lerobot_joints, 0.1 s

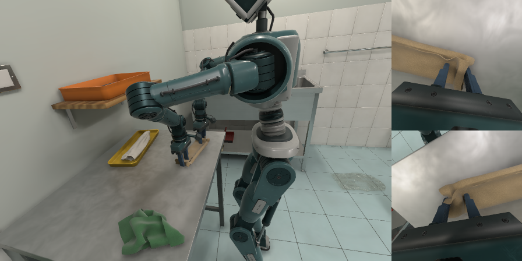R joints 83 34 -126 118 62 -55 -74, 319 -123 834, 1 6 -100, 22 97 7, 36. L joints 85 26 -124 107 73 -54 -101, 358 89 834, -1 -5 -100, 16 99 -5, 36. Torso joints 471. Base. Camera 66 767 1330, 28 -86 -42, -96 -26 -10
{"right_j1.pos": 83.3, "right_j2.pos": 34.1, "right_j3.pos": -125.9, "right_j4.pos": 117.9, "right_j5.pos": 62.3, "right_j6.pos": -55.3, "right_j7.pos": -73.7, "right_grip.pos": 32, "left_j1.pos": 84.7, "left_j2.pos": 25.7, "left_j3.pos": -124.2, "left_j4.pos": 107.4, "left_j5.pos": 72.9, "left_j6.pos": -54.2, "left_j7.pos": -101.0, "left_grip.pos": 33, "t1.pos": 471.2, "forward.pos": 0.0, "left.pos": 0.0, "turn_left.pos": 0.0}

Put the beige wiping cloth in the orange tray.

{"right_j1.pos": 82.9, "right_j2.pos": 33.3, "right_j3.pos": -125.7, "right_j4.pos": 117.5, "right_j5.pos": 61.5, "right_j6.pos": -55.7, "right_j7.pos": -72.8, "right_grip.pos": 26, "left_j1.pos": 84.3, "left_j2.pos": 25.3, "left_j3.pos": -124.0, "left_j4.pos": 107.0, "left_j5.pos": 72.9, "left_j6.pos": -54.2, "left_j7.pos": -100.3, "left_grip.pos": 26, "t1.pos": 470.9, "forward.pos": 0.0, "left.pos": 0.0, "turn_left.pos": 0.0}
